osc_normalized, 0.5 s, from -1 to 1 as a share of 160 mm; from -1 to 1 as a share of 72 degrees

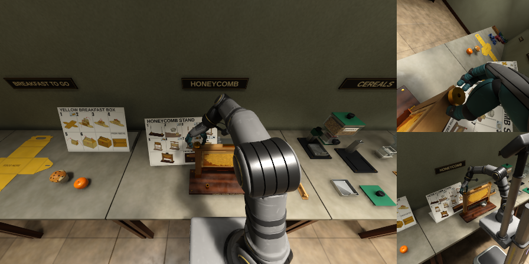R 427 164 303, 1 -1 -100, -13 99 -1, 39, tips 13 13 104, 21 65 105, 6 65 105. Base. Head 0 45. Camera 21 159 783, 71 0 -71, 0 -100 0

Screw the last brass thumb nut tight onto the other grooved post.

[0.002, 0.000, -0.003, -0.001, 0.000, 0.612, 0.38, 0.001, 0.046, 0.000, -0.005, -0.047, 0.000, 0.000, -0.054, 0.000, 0.000, 0.000, 0.000, 0.000, 0.000]
